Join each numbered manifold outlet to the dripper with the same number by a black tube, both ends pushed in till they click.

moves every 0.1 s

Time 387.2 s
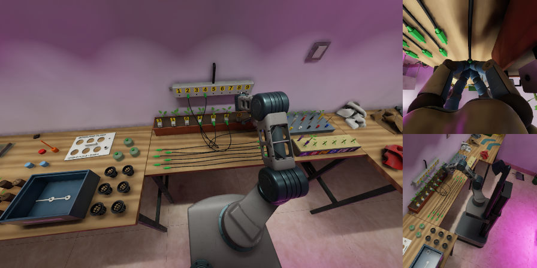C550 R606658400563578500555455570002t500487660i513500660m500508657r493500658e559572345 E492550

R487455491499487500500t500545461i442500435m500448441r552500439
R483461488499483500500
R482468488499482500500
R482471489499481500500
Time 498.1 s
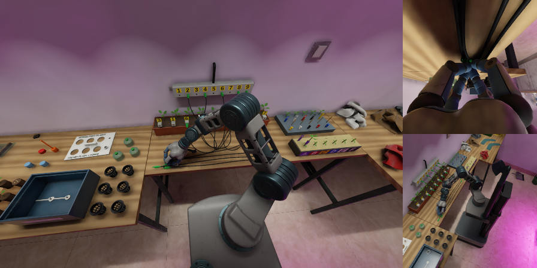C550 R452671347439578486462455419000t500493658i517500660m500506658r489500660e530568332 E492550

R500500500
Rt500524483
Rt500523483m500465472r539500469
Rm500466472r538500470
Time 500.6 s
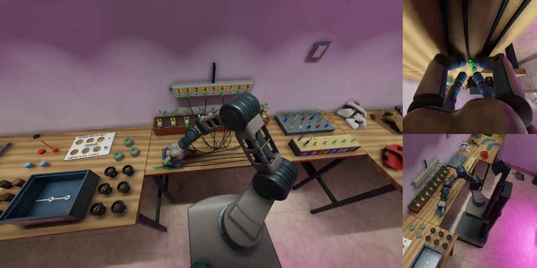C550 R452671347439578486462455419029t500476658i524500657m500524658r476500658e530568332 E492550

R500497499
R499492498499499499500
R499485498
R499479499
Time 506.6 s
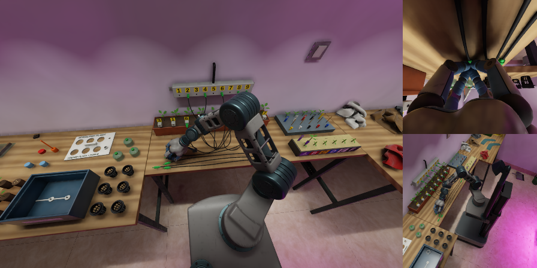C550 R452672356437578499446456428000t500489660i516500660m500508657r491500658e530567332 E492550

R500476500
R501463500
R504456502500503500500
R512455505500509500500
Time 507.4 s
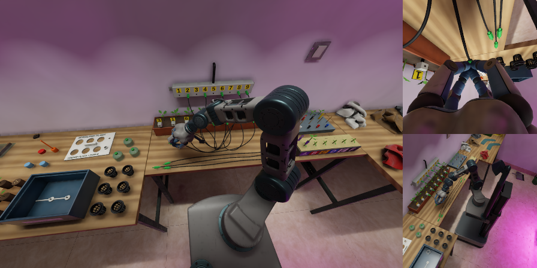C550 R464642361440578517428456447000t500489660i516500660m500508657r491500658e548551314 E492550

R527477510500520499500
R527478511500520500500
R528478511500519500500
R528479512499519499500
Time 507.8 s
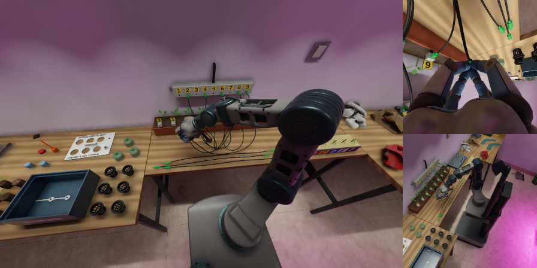C550 R477632366447578533416455470000t500489660i516500660m500508657r491500658e558548304 E492550

R527479513499519499500
R527480514500520499500
R528480514500520499500
R528481515500519499500
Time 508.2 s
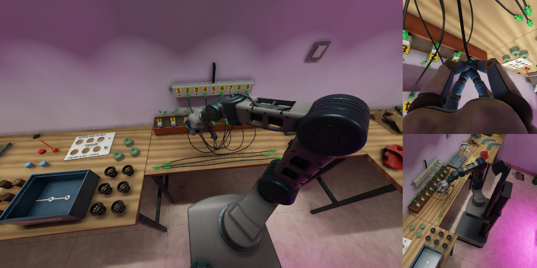C550 R489623373459579546410456496000t500489660i515500660m500508657r491500658e564546297 E492550

R527482516500519499500
R527483517499520499500
R526483518499520499500
R526485519500520499500
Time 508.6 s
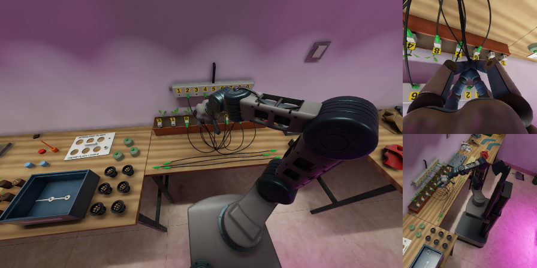C550 R501616380475580555413457523000t500489660i515500660m500508657r491500658e567546295 E492550

R526485520500519499500
R526485519500519500500
R526486520500520500500
R526486520500520499500
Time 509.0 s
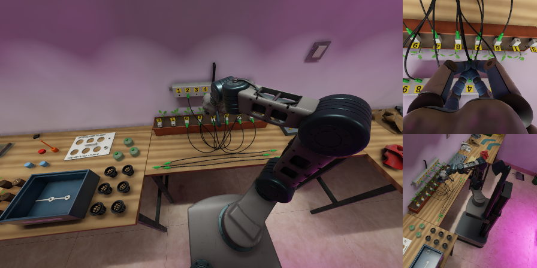C550 R513610389491580559423457547000t500489660i515500660m500508657r491500658e565546297 E492550

R525486522500519499500
R520489532500516499500
R512493542500511499500
R504498543500506499500e478509529
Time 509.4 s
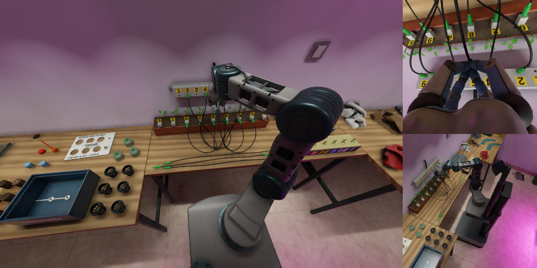C550 R521606403504581559434458562000t500489660i515500660m500508657r491500658e557547305 E492550

R499501538
R498502528
R496502522
R498502512
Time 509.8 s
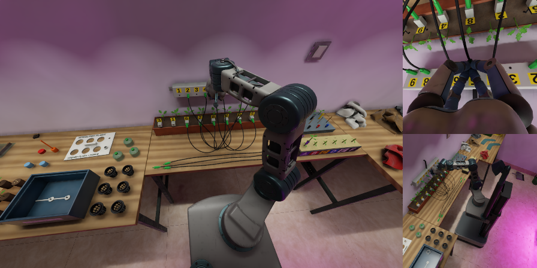C550 R520607414505581559434458563000t500489660i515500660m500508657r491500658e551550315 E492550

R500500503
hold
hold
hold
hold
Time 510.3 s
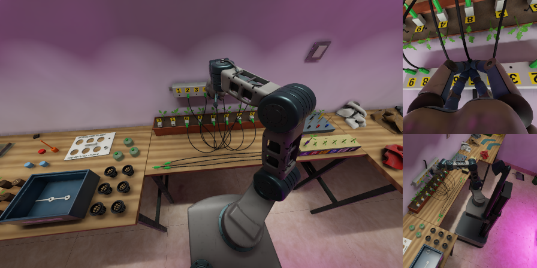C550 R520606415505580560434458562000t500489660i515500660m500508657r491500658e551550315 E492550

R499499501501500500500
R499498503
R499498504
R499499505
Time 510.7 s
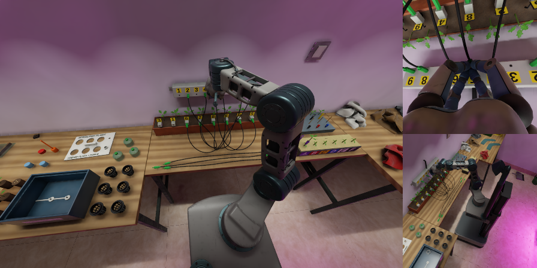C550 R520606416505580560434457562000t500489660i515500660m500508657r491500658e550551316 E492550

R499500506
R499500506
R500500506
R500500506
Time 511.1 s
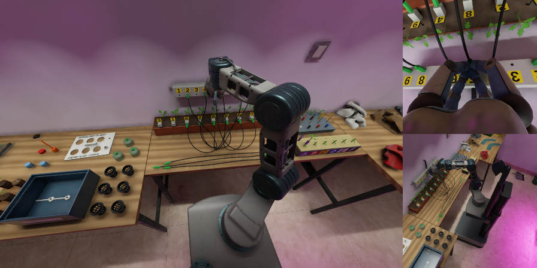C550 R519606418505580560434458562000t500489660i515500660m500508657r491500658e549551318 E492550

R500499507
R499500508
R500501500
hold
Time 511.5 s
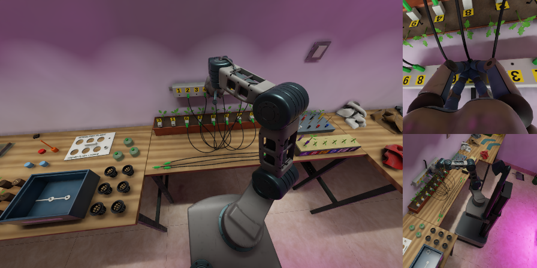C550 R519606418505580560434457562000t500489660i515500660m500508657r491500658e549551318 E492550

hold
hold
R500499500
hold
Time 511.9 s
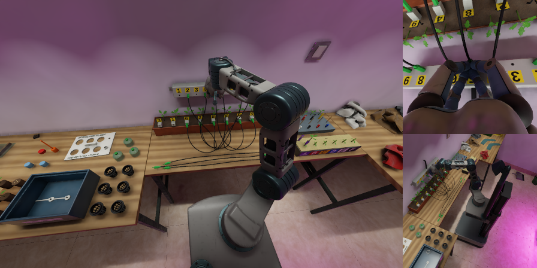C550 R519606418505580560434457562000t500489660i515500660m500508657r491500658e549551318 E492550

hold
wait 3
Rt500531478i457500467m500465471r537500470
R500499501501500500500t500541466i445500446m500453451r548500449
R499500503503500500500t500544462i443500439m500451445r551500443
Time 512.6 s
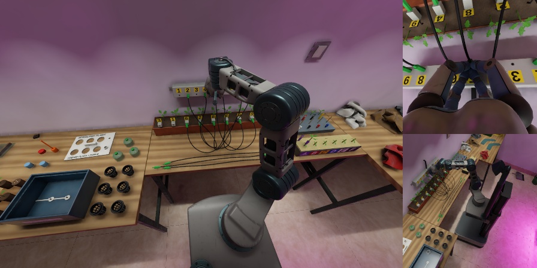C550 R519606419505579561434457562000t500489660i515500659m500507656r491500658e549551318 E492550

R499500505504500501500t500544461r551500442
R499499506504500501500
R499499507504500501500m500452445
R499499509504500500500
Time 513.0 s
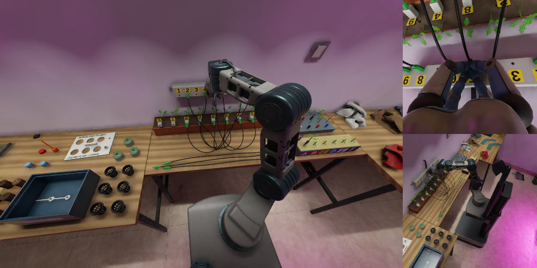C550 R519606420504577564434454560000t500489660i515500659m500506656r491500658e550551318 E492550

R499499511
R499499512
R499500513
R499499512503500501500
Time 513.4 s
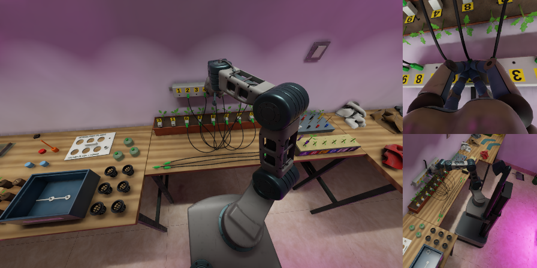C549 R519606421505577564434454560000t500489660i515500659m500506656r491500658e549552319 E492550

R499500514
R498500516
R500502503500500500500
hold
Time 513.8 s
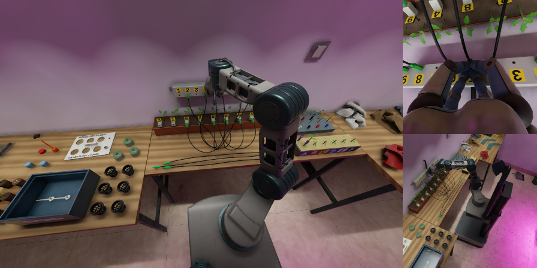C550 R519606420504578563434455560000t500489659i515500659m500506656r491500658e549551318 E492550

hold
hold
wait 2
Rt500543462
R500502502t500539467i448500448m500456454r546500451
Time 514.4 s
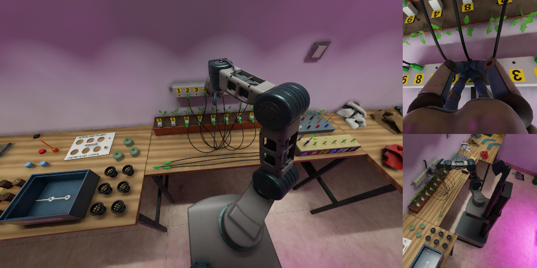C550 R519606421504577563434455560000t500489659i515500659m500506656r491500658e549551318 E492550

R500502501t500519484i469500475m500478480r525500478
R500502500t500495496i499500495m500507498r495500497
R500502499t500488498i509500498m500517501r486500500
R500501498t500487500i510500500m500516503
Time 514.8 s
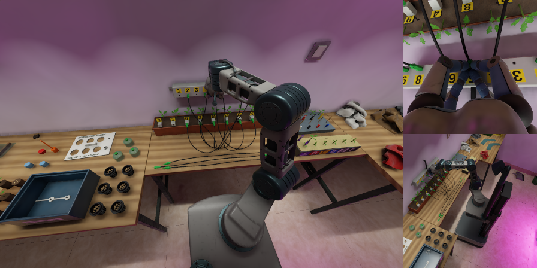C550 R519606420504577564434454560012t500482656i518500656m500513654r484500656e549551318 E492550

R500499496t500488501i510500501m500514504r490500502
R501491493t500495501m500512504
R501484485t500500501i501500500m500512503
R503487472t500502500i499500500m500509502
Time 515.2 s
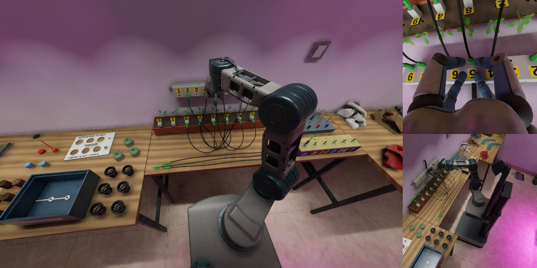C550 R519602415504577564434454559033t500474658i526500657m500526658r477500657e551550315 E492550

R504495460t500502500i498500500m500501500
R506501452m500497500
R507505448499501500500t500501500
R514510449499505500500
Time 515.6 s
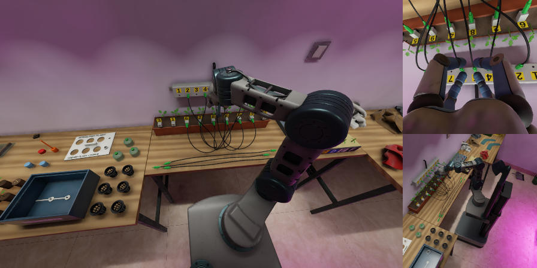C550 R522603395505577564435454560030t500476657i524500657m500525658r477500657e560547301 E492550

R523513454499509500500
R534517467499514500500
R541520480499518499500
R544521489499519499500
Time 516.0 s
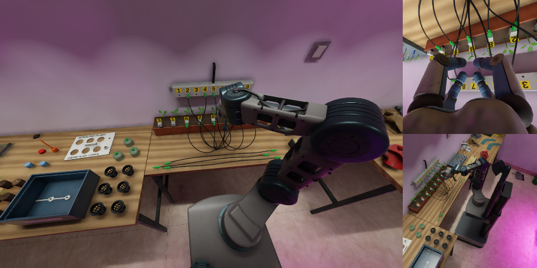C550 R537611382518577561449454573029t500476657i524500657m500524658r477500657e568546294 E492550

R544520491499520500500
R545519491499520500500
R544520492499520500500
R544520492499520500500
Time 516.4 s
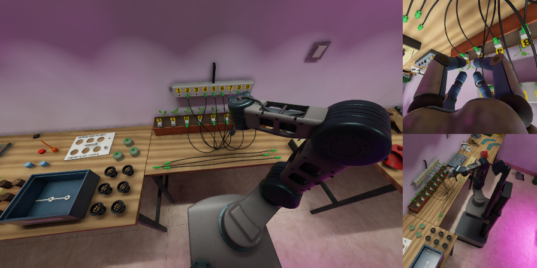C550 R557619378535577553473454585029t500476657i524500657m500524658r477500657e569546292 E492550

R544520492499520500500
R544520492500520500500
R544520492500520500500
R544519492500519499500
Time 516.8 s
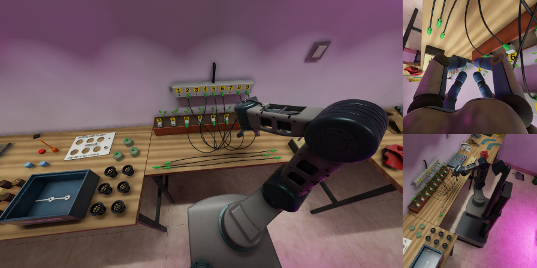C550 R577628374549578540499455589029t500476657i524500657m500524658r477500657e568547294 E492550

R544519492500519499500
R544519492500520500500
R544520492500520500500e499506516
R544520492500519500500e502509517
